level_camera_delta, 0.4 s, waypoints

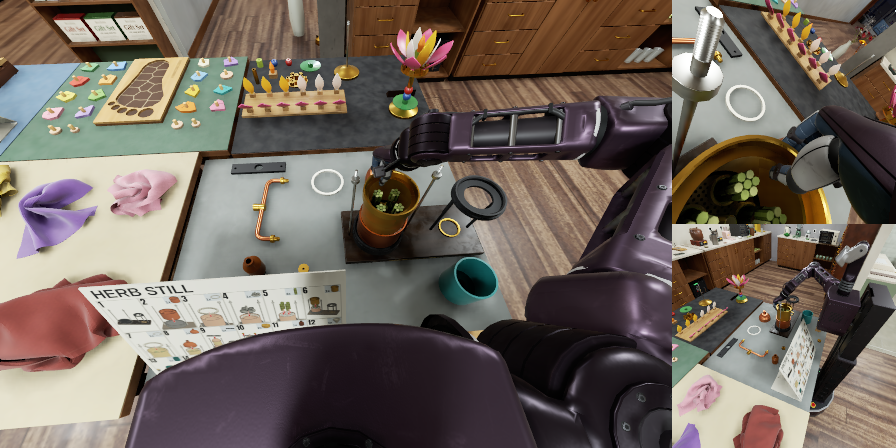R 105 423 347, 3 100 -8, -33 8 94, 0, tips 12 33 104, 19 44 105, 5 44 104, -9 37 47, -19 35 43. Base. Camera 621, 0 88 47, 100 0 0

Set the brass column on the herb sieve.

R500500499499500500508t500495500i499505501m500506500r500500500l501500500 B500500500
